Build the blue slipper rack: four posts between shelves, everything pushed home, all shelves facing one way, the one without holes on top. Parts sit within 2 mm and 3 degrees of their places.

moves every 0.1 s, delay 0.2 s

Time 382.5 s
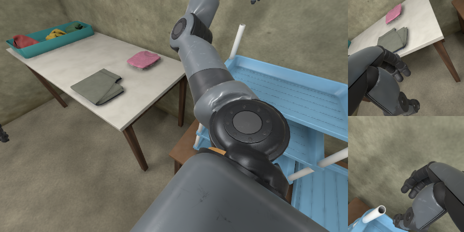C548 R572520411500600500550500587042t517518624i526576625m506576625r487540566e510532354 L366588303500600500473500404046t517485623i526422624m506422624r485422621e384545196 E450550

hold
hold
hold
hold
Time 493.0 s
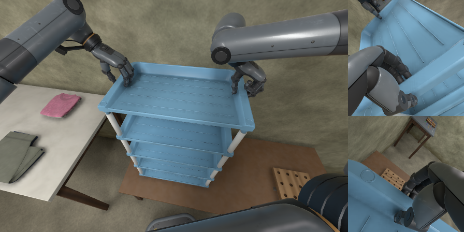C549 R562578353501600501598499483029t517521623i525567625m506567624r486543556e600510297 L447579368501600501402501517029t517476623i526430624m506430624r485430622e398545292 E490550

hold
R501501499 L499500500
R501503500 L499502500
R501504500 L499503500t510450473m500518493r500509498
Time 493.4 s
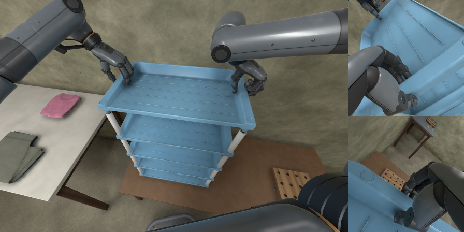C548 R562578353501600501598499482029t517521623i525567625m506567624r486543556e600510297 L447579369501600502402501518029t517476623i526430624m506430624r485430622e399545293 E490550

R500504499 L499503500
R500504499 L499503500
R501503499 L499504500
R501502499
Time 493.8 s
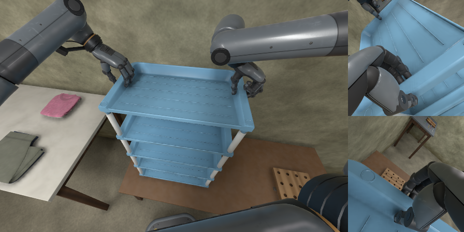C548 R562580353501600501598499483029t517521623i525567625m506567624r486543556e600510298 L447580369501600502402501518030t517476623i526430624m506430625r485430622e398546293 E490550

hold
hold
hold
R500504499501500499500 L499503499
R501509498 L499507499
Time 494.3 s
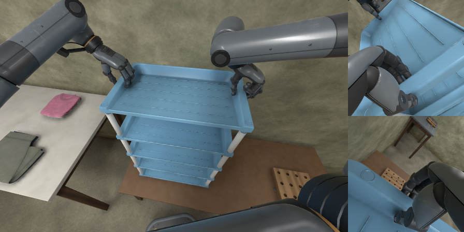C548 R562580353501600501598499483029t517521623i525567625m506567624r486543556e600511298 L447581369501600502402501518030t517476623i526430624m506430625r485430622e398546293 E490550

R501511498 L499510500
R500511499 L499511500
R500512499 L498513500
R500515499 L498517501500499501500
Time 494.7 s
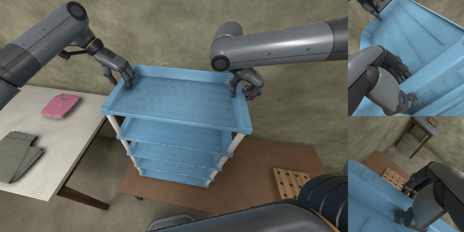C548 R562583353501600503598499483029t517521623i525567625m506567624r486543556e600512298 L447583369501600502402501518029t517476623i526430624m506430625r485430622e398547292 E490550

R501516500t507552473i498471488m500474487 Lt507450473r501510497
L498517502
L498517502
hold
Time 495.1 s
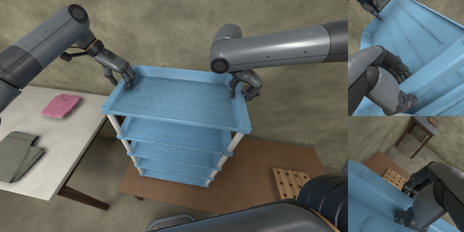C548 R562584355501600504599500483029t517521623i525567625m506567624r486543556e600512300 L447584370501600504402500518029t516476623i526430624m506430624r485431622e398548294 E490550

R500514501 L498516502
R500509503498499500500 L498510499498498501500e495501496
R500504506498498500500 L497504497498497501500e492498493
R500502508498497499500 L497502494498496500500e490499491
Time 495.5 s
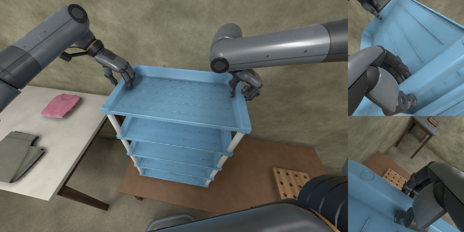C548 R562583355501600504599500483029t516521623i525567625m506567624r486543556e600512300 L447583369501600504401500516029t516477623i526431624m506430624r485430622e397547293 E490550

R501502510499496499500 L497502492499496500500e489500490
R501502509500496499500 L497502491500496500500e489499490
R500502507500496499500 L498502492499497500500
L498502495499498500500
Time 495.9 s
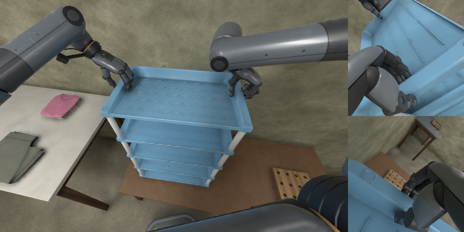C548 R562583357501600502599499488029t516521623i525567625m506567624r486543556e600512299 L447583366501600503401500511029t516476623i526430624m506430625r485430622e393547288 E490550

L499502500
R501502499500501500500 L500502503500501500500
R501502497500502500500 L500502505500502501500
R501503498
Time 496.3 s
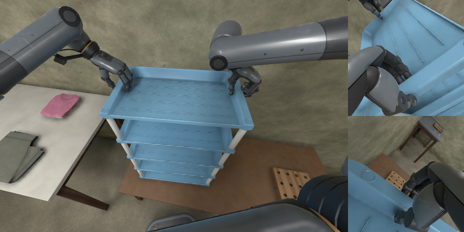C548 R562583357501600502599500489029t516521623i525567625m506567624r486543556e600512300 L446583365501600503401501510029t516476623i526430624m506430625r485430622e393547288 E490550

L499503503
R500503499500500499500 L499503502500500500500
hold
hold
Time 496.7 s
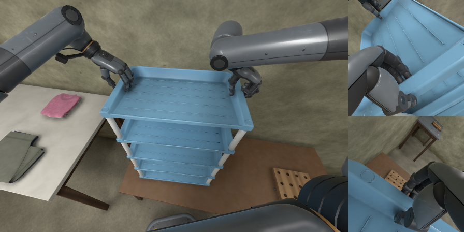C548 R562583357501600503599499488029t516521623i525567625m506567624r486543556e600512300 L447583366501600503401500511029t516476623i526430624m506430625r485430622e394547289 E490550

R501503500
R501504500t505542483i498478492m500479491 L499503501500501500500t505460483i498523492m500514495r501507498
R501503500t501515497i499492498m500493498 Lt501485497i499508499m500505499r500503499
R500502501t500499500i500501500m500501500 L499502501t500501500i500499500m500499500r500499500
R500502501t500499500 Lt500501500i500499500m500499500r500499500
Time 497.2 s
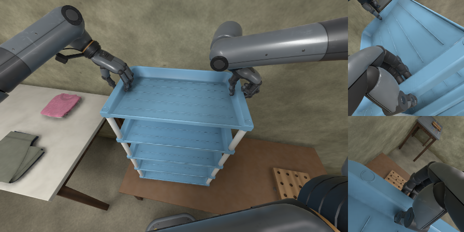C548 R562583357501600503599499488030t516520623i525567625m506567624r486543556e600512300 L447583366501600503401501513030t516477623i526430624m506430625r485430622e394547289 E490550

Rt500499500i500502500m500502500 Lt500501500i500499500m500498500r500498500
Ri500502500m500502500 L499501501t500501500i500498500m500498500r500497500
Rt500497499i501506500m500506500r500499502 Lt500506500i500495500m500495500r499494500
Rt501494500i501509500m500509500r500499505 Lt500508500i501491500m500491500r499493500
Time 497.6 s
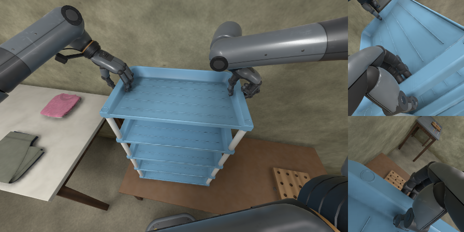C548 R562583357501600502599499488036t516517623i526569625m506569624r486543556e600512299 L446583366501600503401501512036t516479623i526427625m506427625r485427622e394547288 E490550

R500497500t501496500m500507500r500499505 L501498500t500505500m500494500r500496499
R500484499t501500501r500499505e500493496 L501487500i500497500m500499500
R500469500t500501500i500503500m500503500r500499505e501489492 L498475499t501502500i500499500m500499499r500497500
R500463500t500495500i501507500m500507500r500499504e500488491 L489467495t501506500i500496500m500495499r499493500
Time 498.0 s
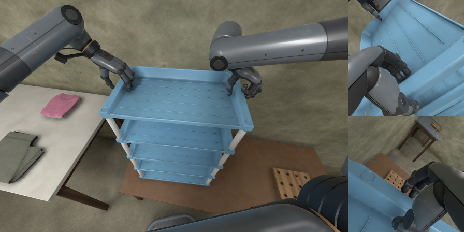C548 R562581356502600502599499488048t517513623i526578625m506578625r487542562e600511298 L446581366501600502401500512050t516486623i527419625m506420625r485422621e394546289 E490550

R500465499m500507500r500499503e498486491 L478466490
R499478499e498489494 L467473486t500504500
R499492499 L459481484
L456486484
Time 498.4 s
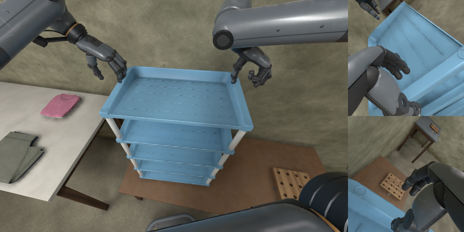C548 R562567357501600502599499488059t517509623i527585625m506585625r487540566e599506295 L438568362501600503401500512059t517491623i527415625m506415624r484415621e390540285 E490550

L458487485
L464488487
L473490489
L485495494
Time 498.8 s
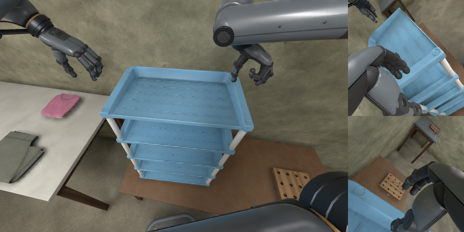C548 R562567356501600502599499488060t517508623i527585625m506585624r487540566e599506295 L420562356501600503401501512060t517492624i527415625m506415624r484415621e385538277 E490550

L495499498
hold
hold
hold
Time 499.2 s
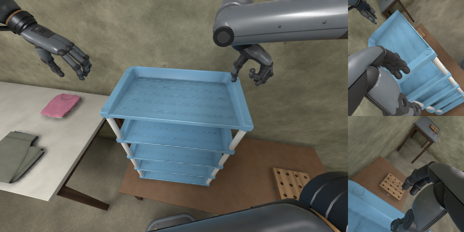C548 R562567356501600502599499488060t517508623i527585625m506585624r487540566e599506295 L416561354501600503401500512060t517492624i527415625m506415624r484415621e384538276 E490550

R500500500
L501499499
hold
L501500500
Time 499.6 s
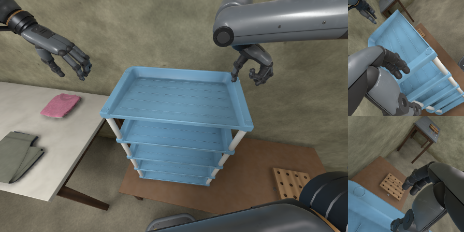C548 R562567357501600502599499488060t517508623i527585625m506585624r487540566e599506295 L416561354501600502401500512060t517492624i527415625m506415624r484415621e384538276 E490550

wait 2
R512498497500496500500
R525496495500492500500
R536494492499489501500
R543493490499487501500
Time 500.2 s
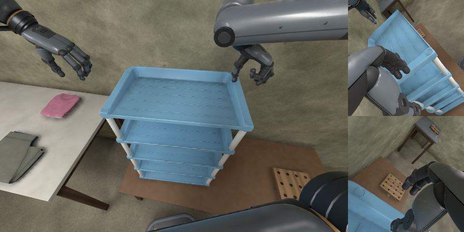C548 R566567356501600502600499492060t517508623i527585625m506585624r487540566e604508291 L416561354501600502401500512060t517492624i527415625m506415624r484415621e384538276 E490550

R547493490499486500500
R545493491499486500500
R537494492499488500500
R528495494500491499500
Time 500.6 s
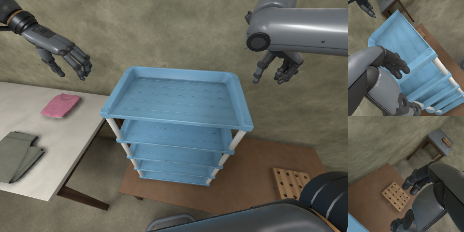C548 R584564352500600501599500511060t517508623i527585625m506585624r487540566e616518275 L416561354501600503401500513060t517492624i527415625m506415624r484415621e383538276 E490550

R516497497500495499500
hold
hold
hold
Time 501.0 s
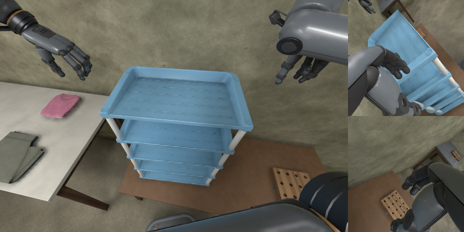C548 R594562350500600500597500523060t517508623i527585625m506585624r487540566e619522268 L416561354501600503401500512060t517492624i527415625m506415624r484415621e384538276 E490550

hold
hold
hold
hold
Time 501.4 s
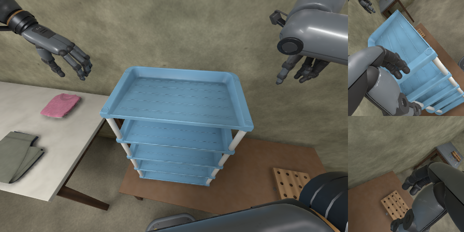C548 R594562350500600500597500523060t517508623i527585625m506585624r487540566e619522268 L416561354501600502401500512060t517492624i527415625m506415624r484415621e384538276 E490550

hold
hold
hold
hold
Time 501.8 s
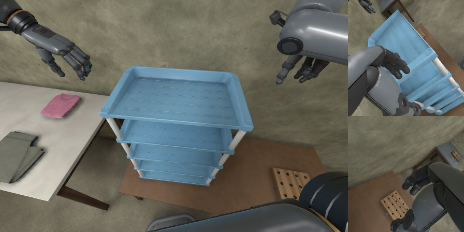C548 R594562350500600500597500523060t517508623i527585625m506585624r487540566e619522268 L416561354501600503401500512060t517492624i527415625m506415624r484415621e384538276 E490550

hold
hold
hold
hold
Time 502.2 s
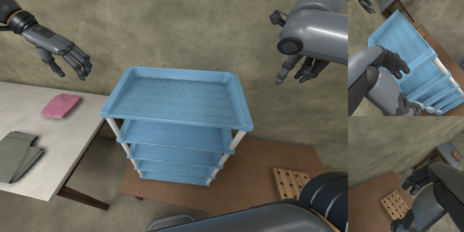C548 R594562350500600500597500523060t517508623i527585625m506585624r487540566e619522268 L416561354501600503401500512060t517492624i527415625m506415624r484415621e384538276 E490550

done
